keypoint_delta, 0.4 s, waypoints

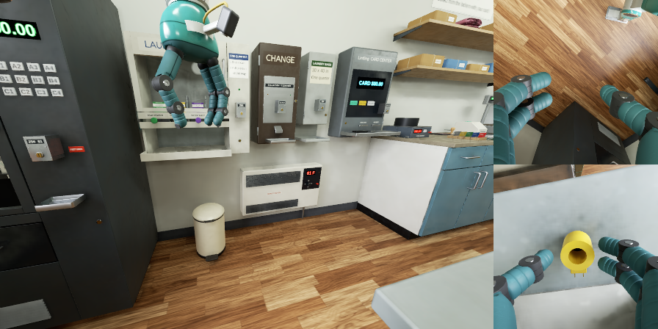R 563 149 -270, 1 100 -1, -99 1 -14, 46, tips 0 -32 146, 12 31 146, -12 31 147. L -82 1 291, 1 100 0, -58 0 -81, 50, tips 0 34 146, 12 -33 147, -12 -32 146. Base. Camera 186, 0 28 96, 100 0 0

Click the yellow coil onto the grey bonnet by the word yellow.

R500506500474501496527501504t500511497i500491499m500491498 L500500500497501496502501503t500500500i500500500m500500500 B500500500
